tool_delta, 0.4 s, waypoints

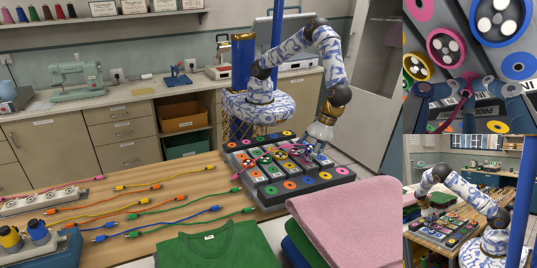R 368 544 752, -31 95 -6, 69 18 -70, 9, tips 0 -14 144, 10 5 142, -12 5 143. Base. Camera 612, -3 48 88, 100 7 0

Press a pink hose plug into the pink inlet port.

R499499499501500500519t500527482i471484474m533483472 B500500500
